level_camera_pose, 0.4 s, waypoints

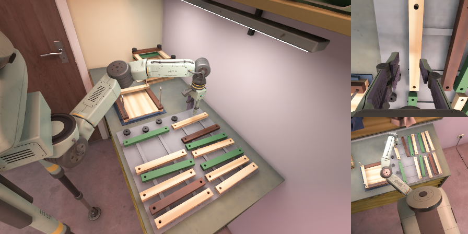R 149 572 670, -1 100 0, 51 1 -86, 38. Base. Camera 674, 7 69 72, 100 -10 0
R537643417499600500551501414038 B500500500

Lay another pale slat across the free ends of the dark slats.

R540651416500600500552500414038
